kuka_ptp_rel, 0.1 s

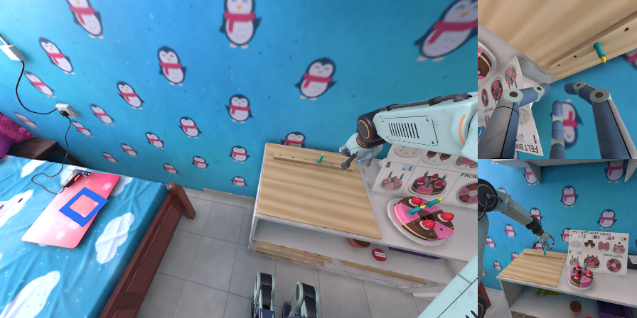R joints 6 10 104 -32 30 -3, 544 -123 163, 43 -32 -85, 86 43 27, 28, tips 0 -21 147, 19 11 147, -19 11 147. Torso joints 149. Base. Camera 58 226 615, 63 14 -77, 21 -98 0

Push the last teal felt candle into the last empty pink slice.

PTP_REL {A1 -1.92, A2 1.85, A3 -1.17, A4 -2.44, A5 -0.62, A6 2.09}
